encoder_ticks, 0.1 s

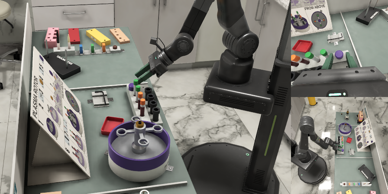R joints -42 31 125 -147 26 -17, 408 319 92, 69 30 -66, 40 -92 0, 41. Torso joints 449. Base. Camera -34 1623 932, 25 -79 -56, -95 -32 4
1566,2397,3468,373,2349,1849,41,449,0,0,2048

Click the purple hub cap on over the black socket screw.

1572,2422,3456,350,2359,1869,41,449,0,0,2048
